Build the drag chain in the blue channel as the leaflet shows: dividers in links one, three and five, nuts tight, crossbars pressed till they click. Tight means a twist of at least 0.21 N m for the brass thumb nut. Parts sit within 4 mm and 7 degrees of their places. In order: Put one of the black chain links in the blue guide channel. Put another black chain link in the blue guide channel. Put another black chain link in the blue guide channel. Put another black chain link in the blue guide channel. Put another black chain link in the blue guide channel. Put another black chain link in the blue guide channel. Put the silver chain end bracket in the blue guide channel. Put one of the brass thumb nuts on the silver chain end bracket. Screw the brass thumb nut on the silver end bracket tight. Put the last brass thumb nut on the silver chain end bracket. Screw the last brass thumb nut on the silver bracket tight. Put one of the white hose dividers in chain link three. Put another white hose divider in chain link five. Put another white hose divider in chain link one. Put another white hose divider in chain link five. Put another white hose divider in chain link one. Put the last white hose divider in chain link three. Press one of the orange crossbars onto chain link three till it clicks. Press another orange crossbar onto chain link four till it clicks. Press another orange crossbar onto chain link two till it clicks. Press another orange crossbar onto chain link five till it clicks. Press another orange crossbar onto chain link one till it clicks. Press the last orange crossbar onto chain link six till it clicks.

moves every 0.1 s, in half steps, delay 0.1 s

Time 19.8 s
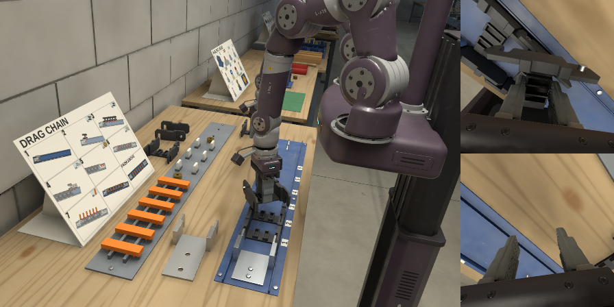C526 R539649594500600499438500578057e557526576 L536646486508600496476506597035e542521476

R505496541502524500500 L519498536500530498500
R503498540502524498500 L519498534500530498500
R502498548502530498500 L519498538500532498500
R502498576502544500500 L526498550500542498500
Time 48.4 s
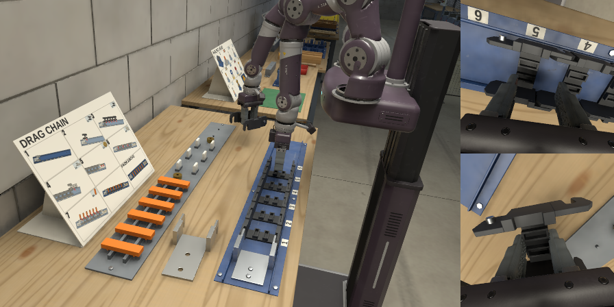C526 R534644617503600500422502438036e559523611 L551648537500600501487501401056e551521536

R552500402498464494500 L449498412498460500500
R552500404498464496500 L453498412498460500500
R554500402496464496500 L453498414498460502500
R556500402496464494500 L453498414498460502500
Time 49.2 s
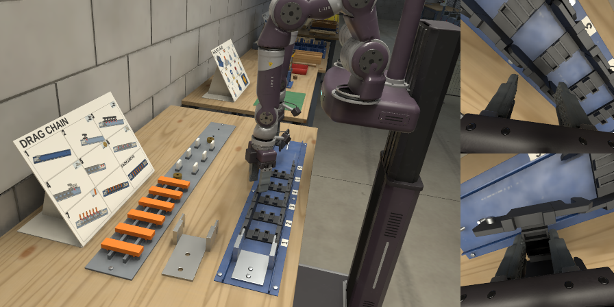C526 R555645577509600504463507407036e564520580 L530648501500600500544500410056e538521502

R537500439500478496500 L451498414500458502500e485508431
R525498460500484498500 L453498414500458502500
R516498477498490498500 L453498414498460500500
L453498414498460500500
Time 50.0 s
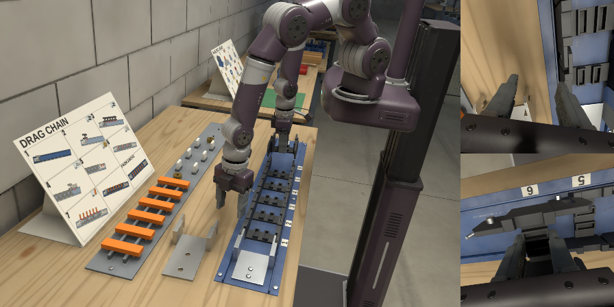C526 R561645568510599505475507403036e567520572 L510648465500600501586500450056e535527477

L454498418498460500500
L460498427498466500500
L469496441498474502500
L479496460498482502500
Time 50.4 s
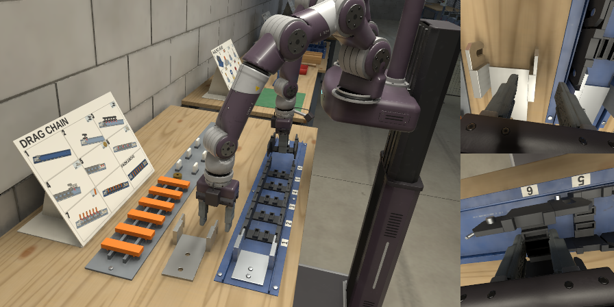C526 R561645568510599505475507403036e567520572 L501648449501600501596500473056e533533470

L490498477498488502500
L497498492
hold
hold
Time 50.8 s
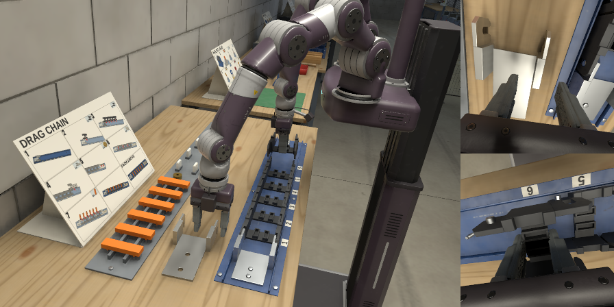C526 R561645568510599505475507403036e567520572 L499648446500600500598500478056e533534469

R502498500
hold
hold
L504498504
hold
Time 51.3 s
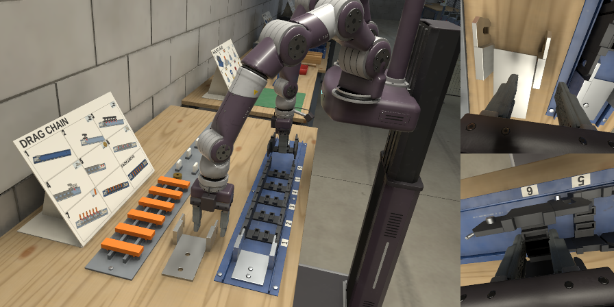C526 R561645567510599505475507403036e567520572 L499648447500600500597500478056e533534469

hold
hold
R504502506500500502500 L504500506500500500476
R505508510 L505506510
R505514510 L503516508
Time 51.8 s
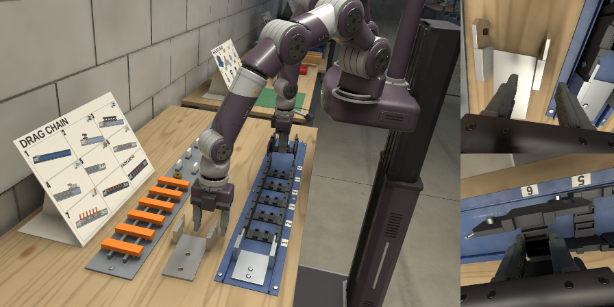C526 R561646568510599505475507403036e567521572 L499648447500600500597500478036e533534469

R504514504 L502526504
R506508500 L502530502
R508504499e508506497 L502528500
R506508498497500508500 L502516500
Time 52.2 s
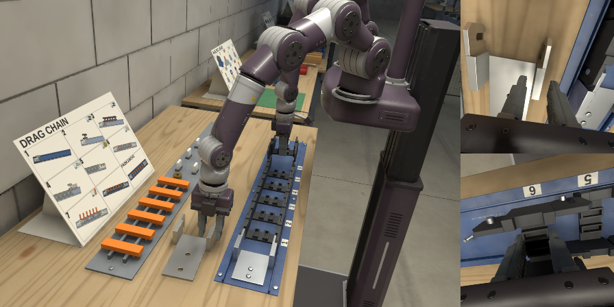C526 R562648569510599505475507403036e567523572 L499654448500600500597500478032e532540469

R504518500495500514500
R502526502493500513500
R502532502493500509500
R500532502496500506500
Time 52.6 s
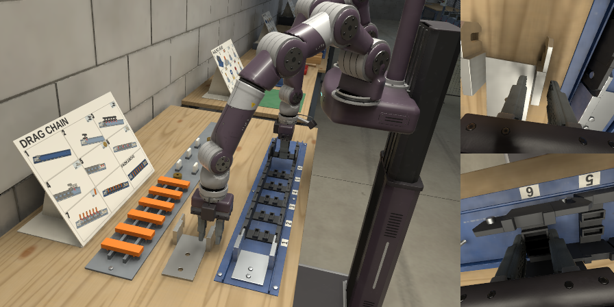C526 R562653569502600501475502403036e567528572 L500656448500600500597500478032e532541469

R502532502 L502498500
R502528502500500502500
R504518502
R504508500
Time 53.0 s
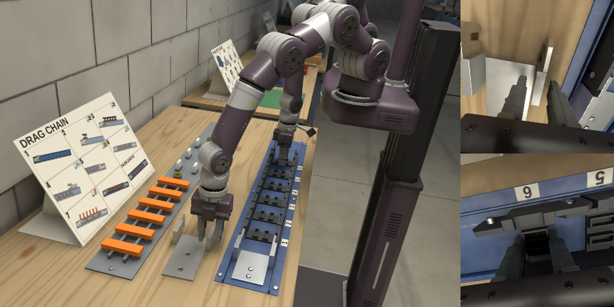C526 R562660569500600500475500403036e567534572 L499656448500600500597500478032e532540469

hold
hold
hold
R502502502500500500521 L502498500500500500468
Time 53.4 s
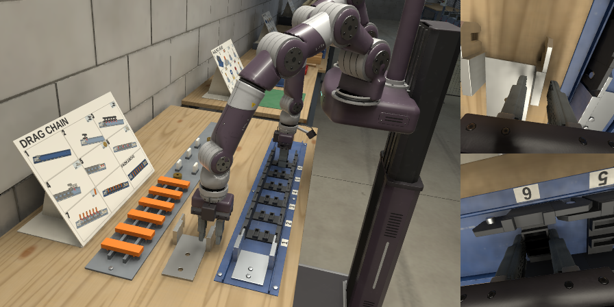C526 R562661569500600500475500403036e567534572 L500656448500600500597500478032e532541469

hold
hold
hold
R502474500 L504482504
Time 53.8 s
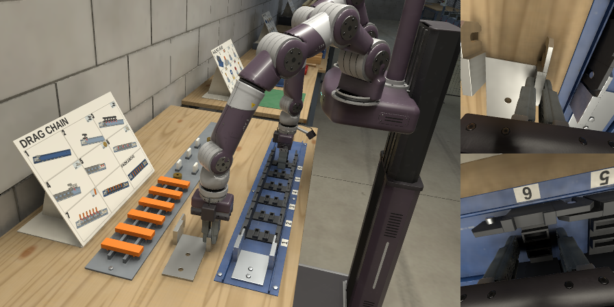C526 R562661569500600500475500403057e567534572 L500656448500600500597500478012e532541469

R502432500 L507454511
R483420513500492500500 L516432525500518502500
R449448536500476500500 L532426551500548502500
R422480552500466500500 L544442572500570500500
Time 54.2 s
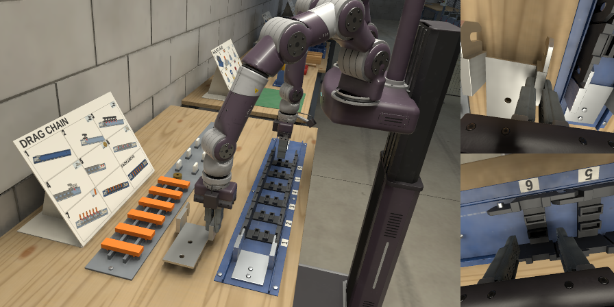C526 R557649571499600500483500402057e567522576 L503645453499600500593501463012e535528472

R407494557500462500500 L551464586500580498500
R405498557502460500500 L553484589500582498500
R407498557502460500500 L557490591500582500500
R411496555502460500500 L559492591500582500500
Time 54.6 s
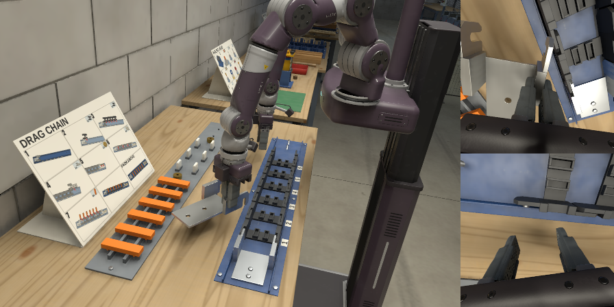C526 R537648583500600500511499401057e557524587 L513640472500600500555500417012e538518483

R411496555502460502500 L561492591500582500500
R409498557502460502500 L559494593502584500500
R409498557502460502500 L557494593502584500500
R409498557502460500500e449522536 L559492593500582500500e531492567
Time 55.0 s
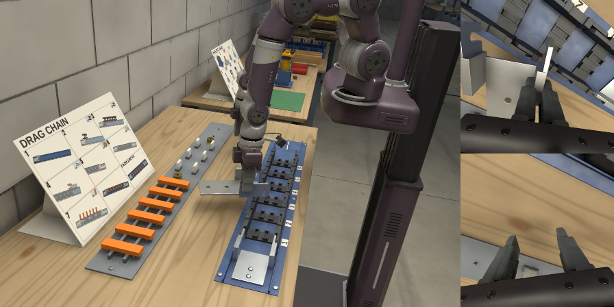C526 R518648594500600499539499408057e551529596 L525640491500600500497500400012e540514494

R409498557502460500500e449526534 L559492591500582498500
R415500553502462502500 L555492585500578498500
R424502548502466502500 L550494576502568500500
R441504537502472502500 L539496561502552500500
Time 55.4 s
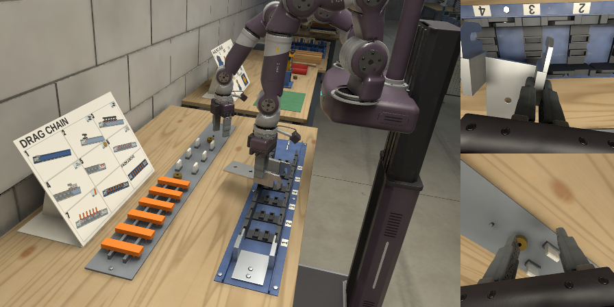C526 R499648604501600500563499422057e542537602 L536638508500600500444500417012e547512508

R462506525500480502500 L529498540502536500500
R479506512500488502500 L520498522500522500500
R492504505
hold
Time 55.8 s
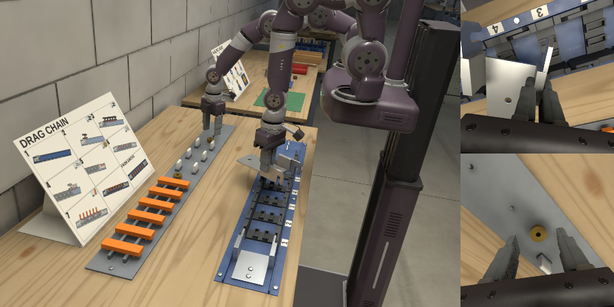C526 R493650608501600500570499429057e541542604 L539638514500600500430500428012e549512513

L506498500502500500500
Le512502497
Le522504496
L502498500e529504494
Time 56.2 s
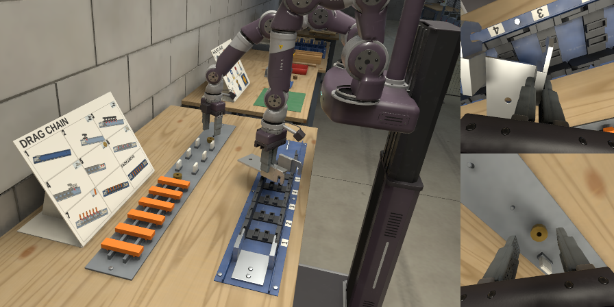C526 R493650608500600500570500429057e541542604 L539638514500600500430500428012e547512513

Le496502502
hold
R502500496500502500488
R501504492500506500500
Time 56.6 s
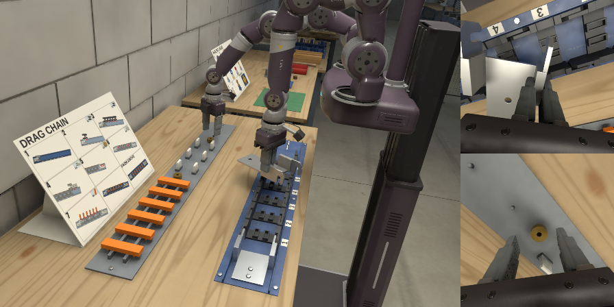C526 R493650607500600500570500429045e541542604 L540638514500600500430500428012e547512513

R501514492500506500500
R500526496500504502500
R502534498
R502538500
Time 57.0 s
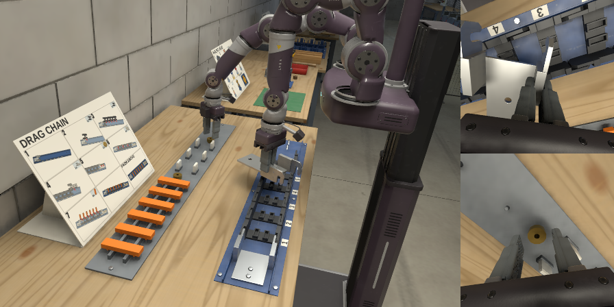C526 R493655606500600500568500426045e541547603 L540638514500600501430500428012e547512513

R502530500
R502514500
hold
hold
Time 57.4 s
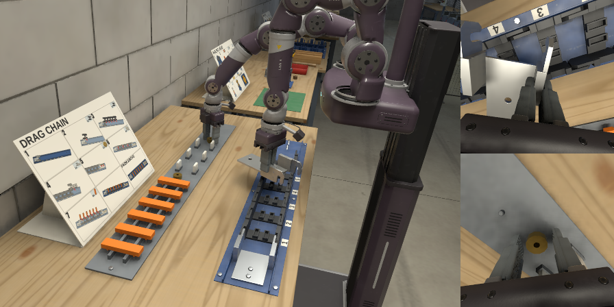C526 R493660606500600500568500426045e541551603 L540638514500600500430500428012e547512513

hold
R502498500500500500460
R502498500500500500460
R502498500500500500460
R502498500500500500490
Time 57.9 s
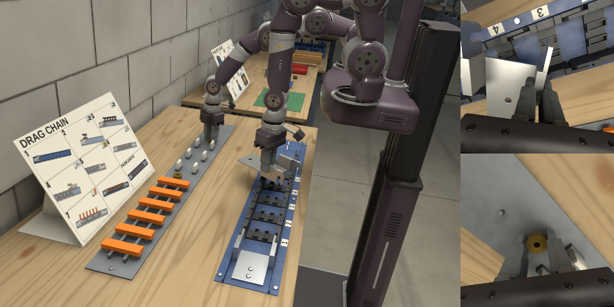C526 R493660606500600500568500426027e541551603 L540638514500600500430500428012e547512513

R502492500500500500490
R502484500500500500490
R516476505500504500500
R543474515500510500500
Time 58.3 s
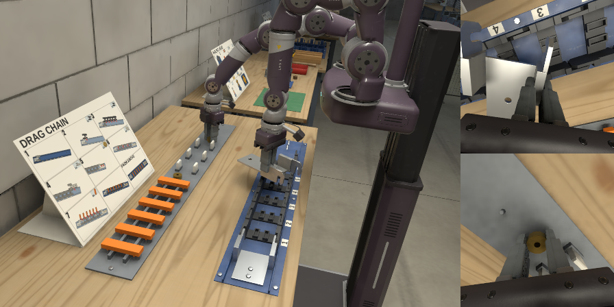C526 R493658606500600500567500426027e541548604 L539638514500600500430500428012e547512513

R547478518500512500500
R529488510 Le484500505
hold
Le445500510
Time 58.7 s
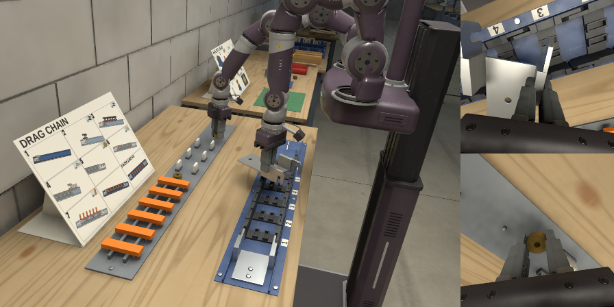C526 R500654609500600500563500422027e542542605 L540638514500600500430500428012e545511513

L502500498
Le437496511
Le437496511
Le437496513
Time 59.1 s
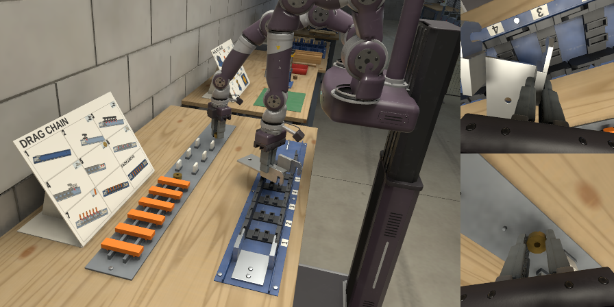C526 R500655609500600500563500422027e542542605 L539639514500600500430500428012e545512513

Le437496513
R506498502500502500500 L504498502500502500500
R539492515500512500500 L510498525500516498500
R578488530500524500500 L516500555500530498500
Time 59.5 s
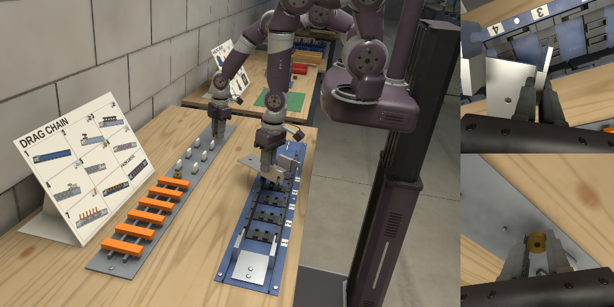C526 R501655609500600500562500421027e543540606 L540639515500600500429500429012e546512515

R599486538500530500500 L522500582500544498500
R605486541500532500500 L526502596500552498500
R603488540500532498500 L528502601502552496500
R605488541500532498500 L528504601502552496500
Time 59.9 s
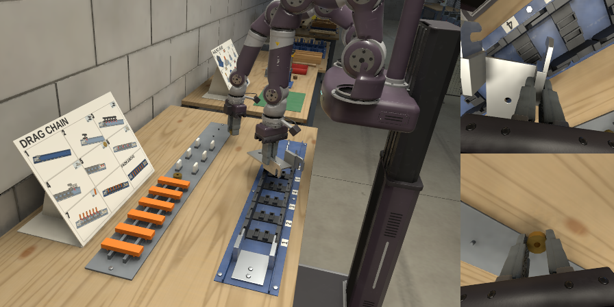C526 R521652617499600500543501410027e549529613 L543639533502600499410502456012e548512533

R603490538500530498500 L528506599500556496500
R603488538500530498500 L526506598500560496500
R598488534500530498500 L525504588500564496500
R588490533500528500500 L522504578500566496500
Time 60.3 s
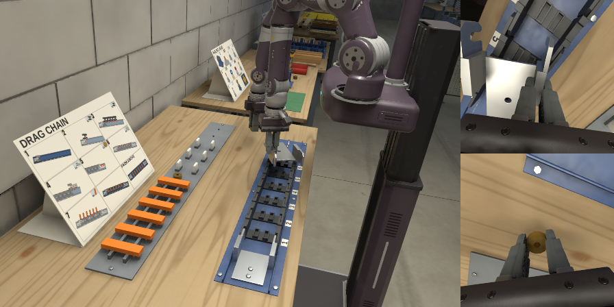C526 R542650626499600500522500402027e557523622 L548640554504600496400504496012e549513556

R580490528500524498500 L518502570500552498500
R572490526500522498500 L519502566500528498500
R568490524500520500500 L519502564500508496500
R572490526500522500500e554492530 L521502566e516506523
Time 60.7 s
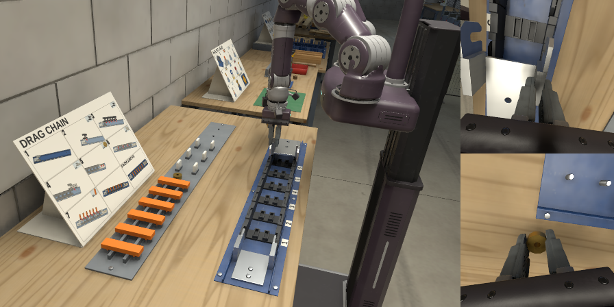C526 R558648632499600500505500400027e566521630 L551641570503600494404504527012e554514569

R584490531500526498500e561492541 L524502578501500492500
R597488536500530498500e566490555 L525502590e519510516
R601488538502530498500 L521500586498500498500e532522525
R599490536502530498500 L519500568498500498500e524524520
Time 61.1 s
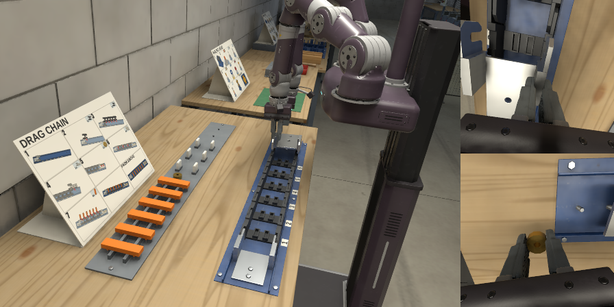C526 R577646639499600499485499401027e580519640 L555642587506600492404508526012e561519575

R588488531502528498500 L510496547e515516513
R570490522500522498500 L506496525e507510507
R549492514500514498500 L503496508
R529496508502508498500
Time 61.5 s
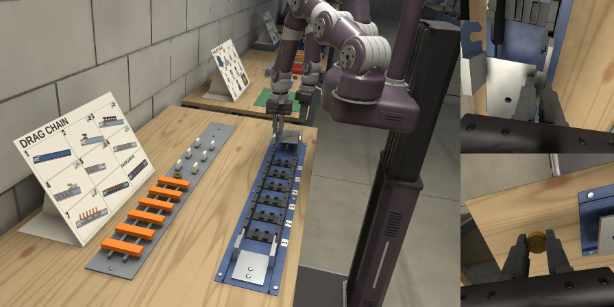C526 R593644645499600499468499405027e594517648 L557642596506599491404508526012e564521577

R516498503 L500496498500500498500
R506498500500502498500
hold
hold
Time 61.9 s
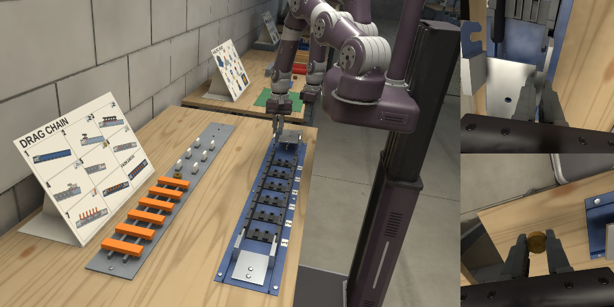C526 R596644646500600500465500406027e595517648 L557642596506599492404508526012e564521577

hold
hold
L500498496
R500498496 L500498494
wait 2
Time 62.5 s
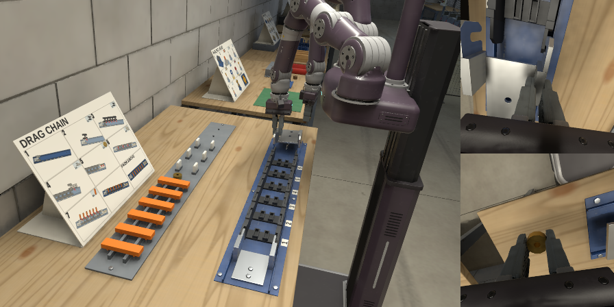C526 R596644646500600500465500406027e595517648 L557643596506599491404508526012e564521577

hold
L496500496498498498500
L491504491
L493508491
L498510496
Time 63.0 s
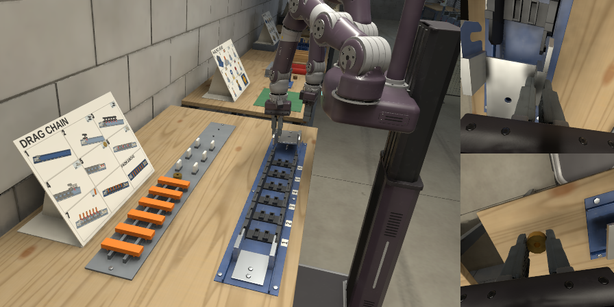C526 R596644646500600500465500406027e595517648 L556644595507599491404509525012e562522576

L506508496
L508502497502500500500
L506502496506500504500
L502504496511500507500
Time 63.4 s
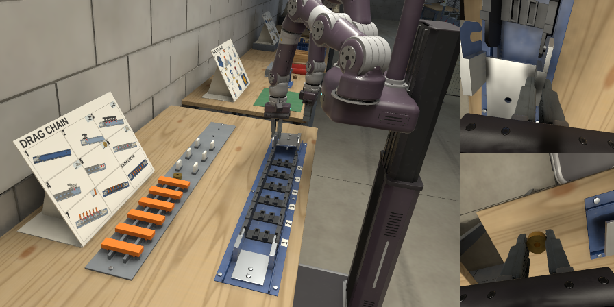C526 R596644646500600500465500406027e595517648 L556646595506599492404508525012e563523577

L502512494513500507500
L500518494509500507500
L500526496506500504500
L502530498502500500500
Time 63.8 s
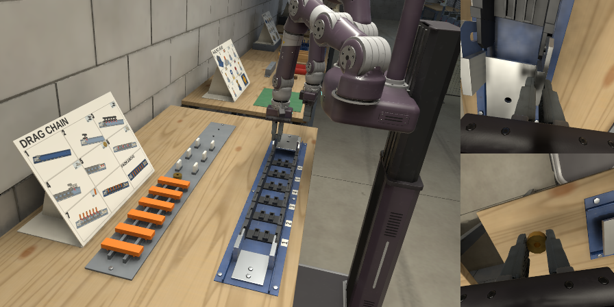C526 R596644646500600500465500406027e595517648 L556649594500600499403500526012e563526578

L502524498
L502516498
L502506498
hold
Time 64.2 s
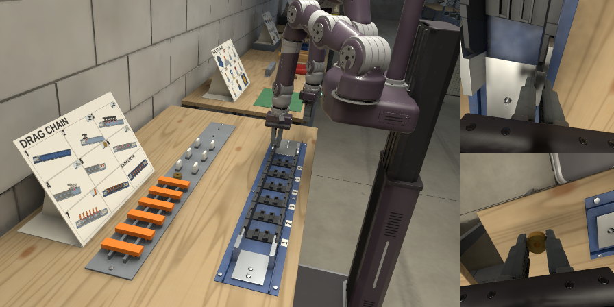C526 R596644646500600500465500406027e595517648 L556655594500600500403500526012e563530579

hold
L502498498500500500530
hold
hold
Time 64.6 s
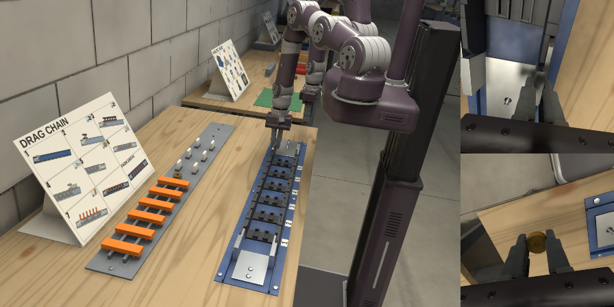C526 R596644646500600500465500406027e595517648 L556655594500600500403500526038e563530579

hold
R497498492500486502500 L500488498
R490500479500460500500 L500468498
R483504465502434500500 L489456487500490500500
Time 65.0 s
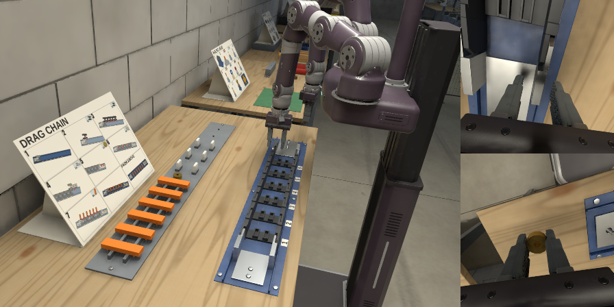C526 R595644645500600500472500404027e594517647 L556653594500600500403500526042e563527578

R475506456502418500500 L467458467500472500500
R474506450500410500500 L444470449500450500500
R472506450500408500500 L427482436500432500500
R474506452500406502500 L419492429500422500500
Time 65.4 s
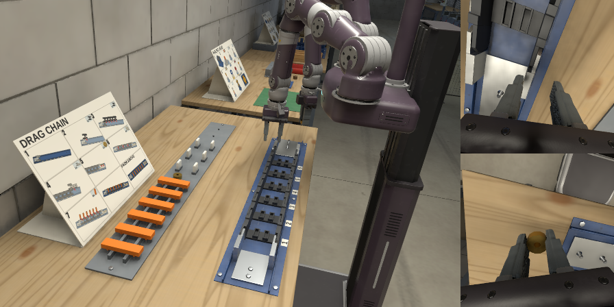C526 R590646636501600501533500405027e584520641 L548646587500600500400500500042e554520572

R474506452500406502500 L418496425500420500500
R474506452500408502500 L418498425500420502500
R474506450500408500500 L420498425498420502500
R474506450500406500500 L418498423498418500500
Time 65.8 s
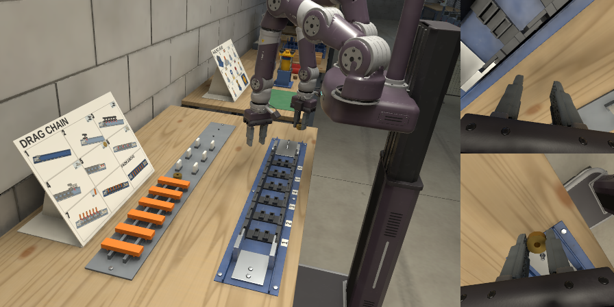C526 R584648626500600501585500448027e575522632 L531645572500600500417500445042e539520560

R472506452500406500500 L416498425500418500500
R474506452498406502500 L418498425500420500500
R474506452498406502500 L420498425498420502500
R474506452500408502500 L423498430498424502500
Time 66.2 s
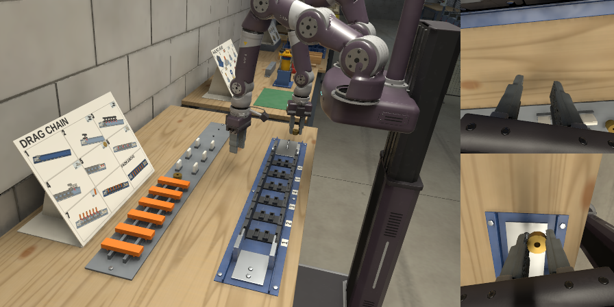C526 R579650616500600500599500515027e566524621 L513645557501600500462501407042e527520545

R474506452500408500500 L433498438500432502500
R476506454500412500500 L448498452500446502500
R479506458498422500500 L463498465500462502500
R482504468498438502500 L480498480498480500500
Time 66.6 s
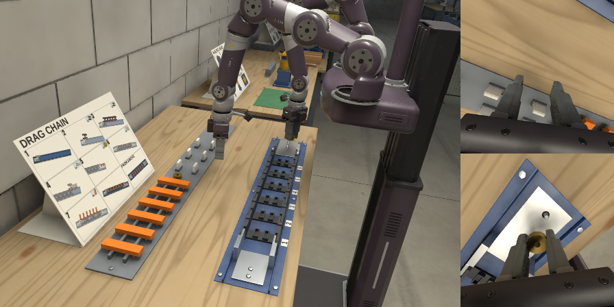C526 R573651607500600501569499573027e561526608 L500645545500600500507500400042e522522535

R488502479498458502500 L493498493498492500500
R495500490500476500500
R498498496500490500500 L502498500500500502500
hold
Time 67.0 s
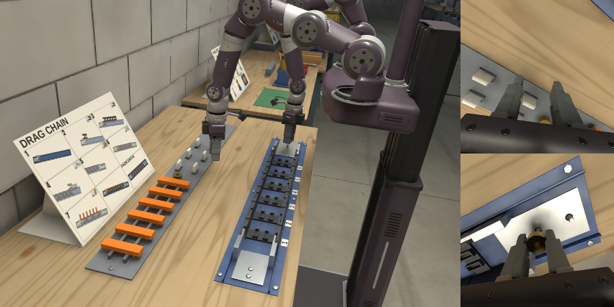C526 R571652603500600500546500589027e560526604 L498645543501600500513500401042e521522535

hold
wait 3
R502500500 L502498502
hold
hold
